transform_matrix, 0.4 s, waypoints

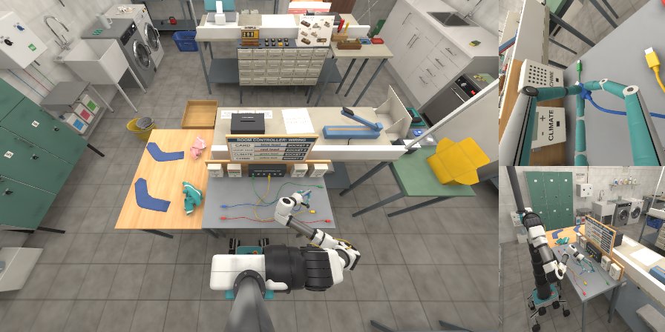R 436 -403 947, 46 -70 -55, -30 46 -84, 7, tips 0 -6 196, 12 4 198, -11 3 198. Base. Head 0 60. Camera 40 -9 2020, 50 0 -87, 0 -100 0
matrix: -0.838 -0.298 0.458 0.436 -0.546 0.457 -0.702 -0.403 0.000 -0.838 -0.546 0.947; gripper: 0.007; thumb: 0.000 -0.006 0.196; index: 0.012 0.004 0.198; middle: -0.011 0.003 0.198
base: 0.000 0.000 0.000
head: -0.002 1.051

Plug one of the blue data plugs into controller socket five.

matrix: -0.617 -0.432 0.658 0.460 -0.787 0.335 -0.518 -0.334 0.003 -0.838 -0.546 0.949; gripper: 0.020; thumb: 0.000 0.006 0.191; index: -0.020 -0.008 0.183; middle: 0.021 -0.008 0.183
